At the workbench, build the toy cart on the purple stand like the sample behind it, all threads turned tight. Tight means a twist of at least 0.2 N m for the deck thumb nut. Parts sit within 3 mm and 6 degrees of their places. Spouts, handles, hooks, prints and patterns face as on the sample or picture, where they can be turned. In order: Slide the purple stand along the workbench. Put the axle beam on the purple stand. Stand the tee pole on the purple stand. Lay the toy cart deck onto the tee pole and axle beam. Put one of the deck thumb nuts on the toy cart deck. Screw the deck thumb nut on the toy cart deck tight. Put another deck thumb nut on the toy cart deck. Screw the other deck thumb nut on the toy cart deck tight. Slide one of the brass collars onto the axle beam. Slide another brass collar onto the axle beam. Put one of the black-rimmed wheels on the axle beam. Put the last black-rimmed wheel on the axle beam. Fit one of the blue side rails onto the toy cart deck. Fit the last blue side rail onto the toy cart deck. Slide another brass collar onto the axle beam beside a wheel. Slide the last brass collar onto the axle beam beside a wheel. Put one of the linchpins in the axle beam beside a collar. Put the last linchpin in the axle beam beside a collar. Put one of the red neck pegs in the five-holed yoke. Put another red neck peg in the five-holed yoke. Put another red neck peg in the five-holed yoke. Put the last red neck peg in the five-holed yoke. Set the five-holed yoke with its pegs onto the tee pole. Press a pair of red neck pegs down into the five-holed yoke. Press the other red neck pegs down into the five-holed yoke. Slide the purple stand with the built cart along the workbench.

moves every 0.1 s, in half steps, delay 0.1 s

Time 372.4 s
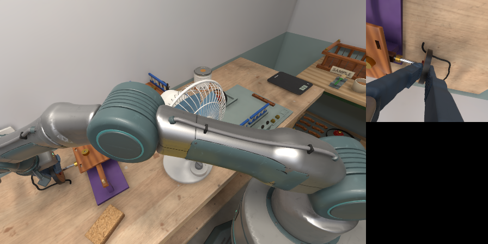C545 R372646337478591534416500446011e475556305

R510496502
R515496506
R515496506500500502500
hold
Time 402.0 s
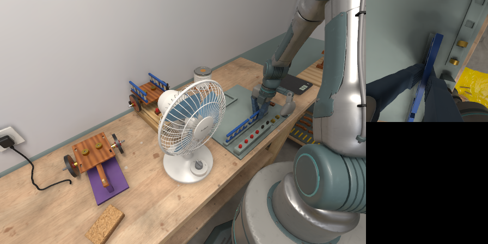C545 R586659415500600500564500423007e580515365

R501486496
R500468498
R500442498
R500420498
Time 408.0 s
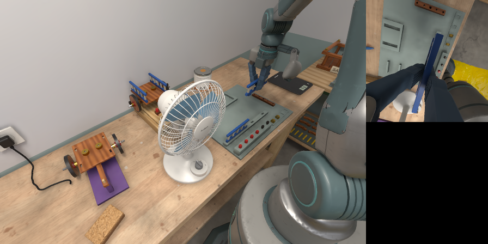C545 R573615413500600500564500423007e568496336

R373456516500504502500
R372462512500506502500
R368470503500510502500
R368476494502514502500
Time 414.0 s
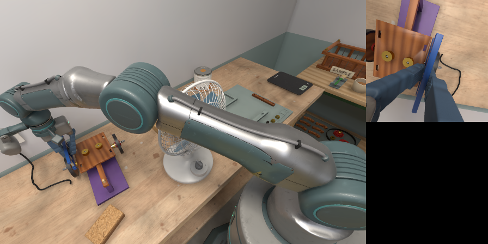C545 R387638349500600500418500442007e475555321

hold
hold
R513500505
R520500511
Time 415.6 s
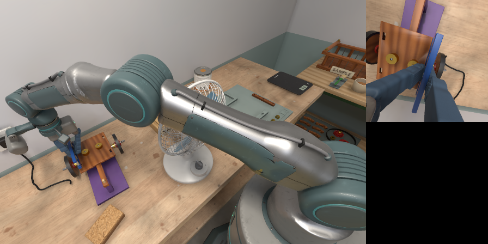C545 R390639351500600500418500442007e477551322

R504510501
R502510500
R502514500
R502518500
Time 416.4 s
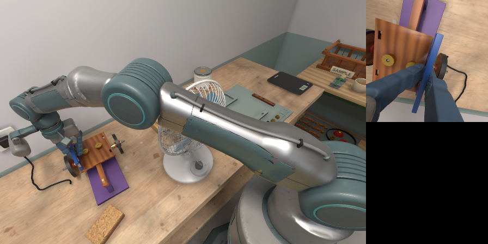C545 R390643351500600500418500443007e476553322

R504510499
R504506499
R504504499500500500500
hold
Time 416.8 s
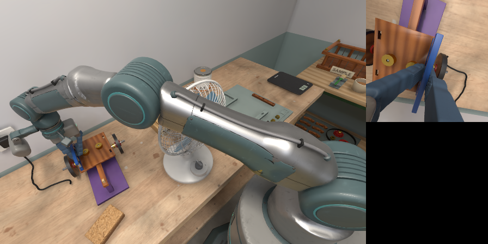C545 R390643351500600500418500443007e476553322

hold
hold
hold
hold
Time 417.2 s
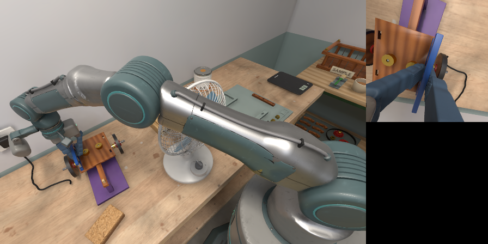C545 R390643351500600501418500443007e477552322

hold
hold
hold
hold
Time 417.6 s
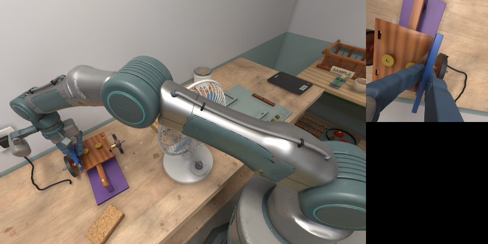C545 R390643351500600501418500443007e477552322

hold
hold
hold
hold
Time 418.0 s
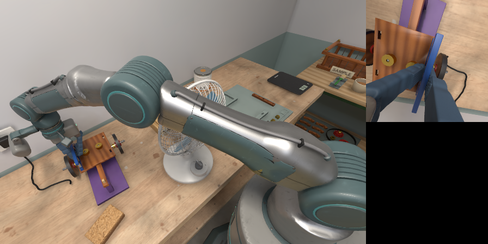C545 R390643351500600501418500443007e477552322

hold
hold
hold
hold
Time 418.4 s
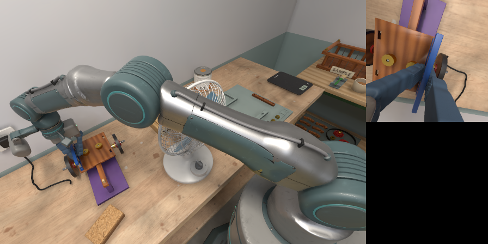C545 R390643351500600501418500443007e477552322

hold
hold
hold
hold
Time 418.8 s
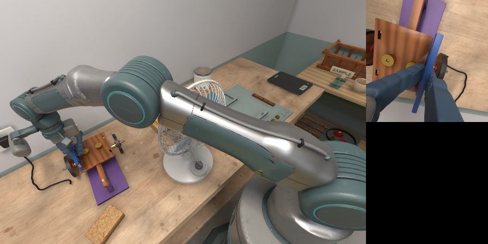C545 R390643351500600501418500443007e477552322

hold
hold
hold
hold
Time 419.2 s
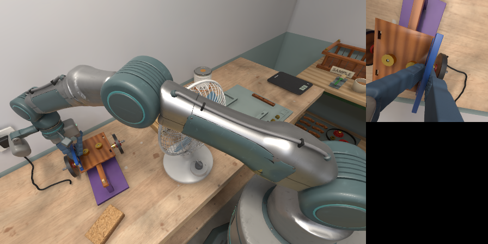C545 R390643351500600501418500443007e477552322

hold
hold
hold
hold
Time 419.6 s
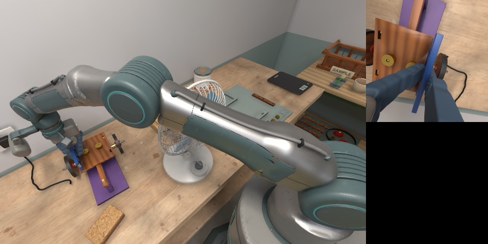C545 R390643351500600501418500443007e477552322

hold
hold
hold
hold
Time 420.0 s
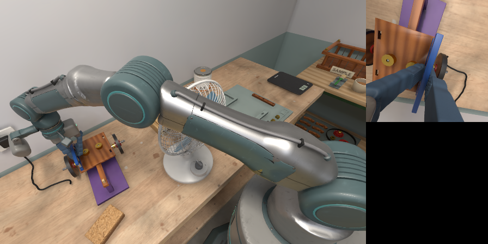C545 R390643351500600501418500443007e477552322

hold
hold
hold
hold
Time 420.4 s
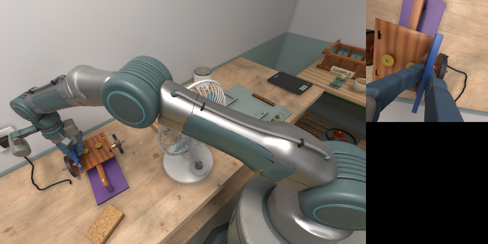C545 R390643351500600501418500443007e477552322

hold
hold
hold
hold
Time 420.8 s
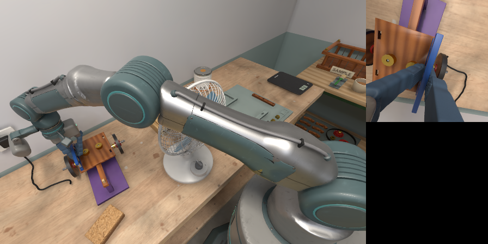C545 R390643351500600501418500443007e477552322

hold
hold
hold
hold
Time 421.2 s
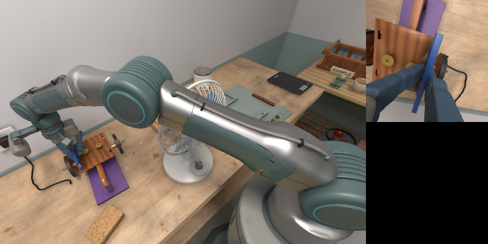C545 R390643351500600501418500443007e477552322

hold
hold
hold
hold
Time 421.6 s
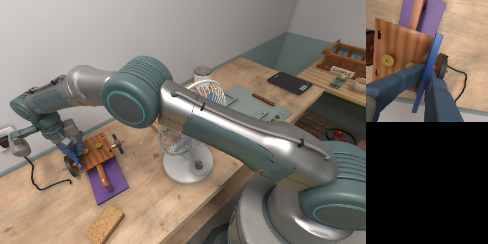C545 R390643351500600501418500443007e477552322

hold
hold
hold
hold
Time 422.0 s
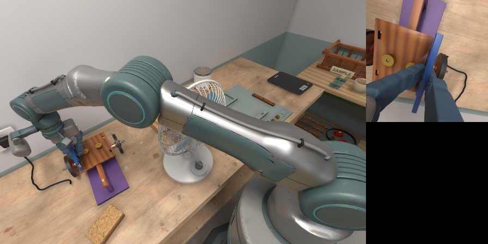C545 R390643351500600501418500443007e477552322

hold
hold
hold
hold
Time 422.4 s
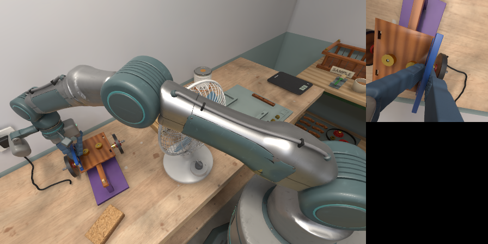C545 R390643351500600501418500443007e477552322

hold
hold
hold
hold
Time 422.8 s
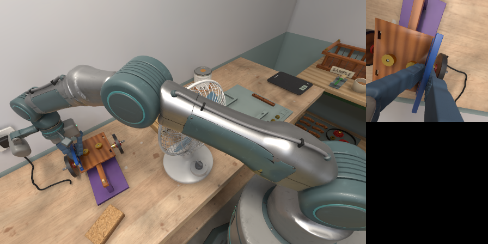C545 R390643351500600501418500443007e477552322

hold
hold
hold
R504504501500500500510
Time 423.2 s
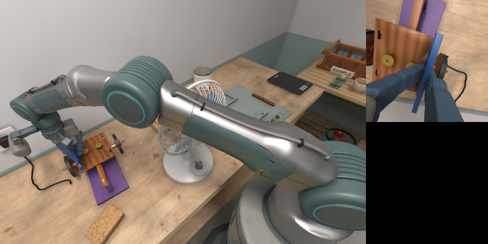C545 R390643351500600501418500443007e477552322

R504504501500500500509
hold
hold
R502502498
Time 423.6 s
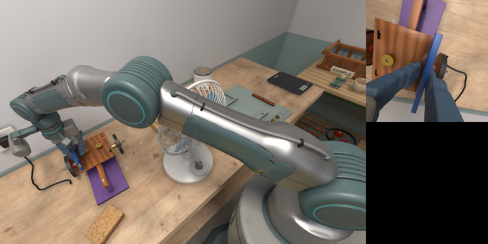C545 R390643351500600501418500442016e477552322

R500498498
R499486496
R498464498
R500444498
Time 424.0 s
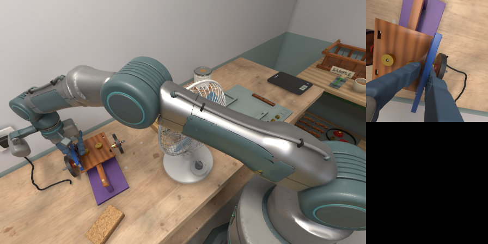C545 R390643351500600501418500443016e477552322

R502434500
R510424502498498500500
R521410505498494500500
R541398509500488500500
